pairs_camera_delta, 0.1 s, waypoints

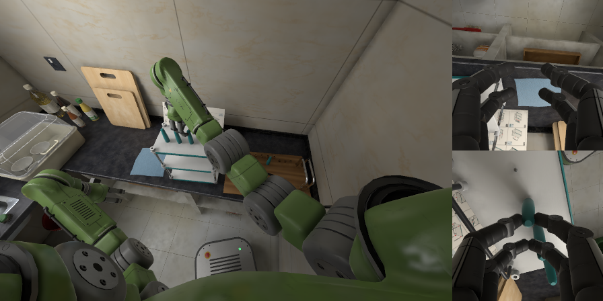R -183 -92 673, 0 57 82, -42 74 -52, 10, tips 18 -12 147, 18 14 147, -18 6 144, -18 -5 144. L -485 195 652, 2 38 92, -99 -9 6, 32, tips 18 24 146, 18 -24 147, -18 -24 146, -18 24 146. Base. Camera 892, 0 -58 -81

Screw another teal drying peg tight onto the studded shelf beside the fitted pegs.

R: position x=+7 y=-5 z=+4 rotation rx=-0.1 ry=+16.9 rz=+23.6 grip=-10 thumb thumb_x=+0 thumb_y=+15 thumb_z=-7 index index_x=+0 index_y=-22 index_z=-10 middle middle_x=+0 middle_y=-11 middle_z=-5 ring ring_x=+0 ring_y=+11 ring_z=-5 | L: position x=+1 y=-1 z=+0 rotation rx=+0.2 ry=-0.2 rz=+0.1 thumb thumb_x=+0 thumb_y=+0 thumb_z=+0 index index_x=+0 index_y=+0 index_z=+0 middle middle_x=+0 middle_y=+0 middle_z=+0 ring ring_x=+0 ring_y=-1 ring_z=+0 | base forward=+0 left=-1 turn_left=+0.0
